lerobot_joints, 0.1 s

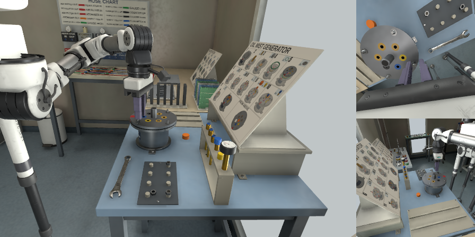R joints -75 102 65 136 64 99 143, 538 22 988, 0 0 -100, -48 -88 0, 20. Torso joints 575. Camera 485 -579 1237, 26 88 -40, 96 -26 5
{"j1.pos": -75.1, "j2.pos": 101.6, "j3.pos": 64.8, "j4.pos": 135.6, "j5.pos": 63.5, "j6.pos": 98.6, "j7.pos": 143.3, "grip.pos": 18, "t1.pos": 575.0}

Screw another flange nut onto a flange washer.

{"j1.pos": -72.2, "j2.pos": 107.4, "j3.pos": 68.6, "j4.pos": 133.8, "j5.pos": 62.7, "j6.pos": 92.6, "j7.pos": 120.4, "grip.pos": 18, "t1.pos": 574.7}
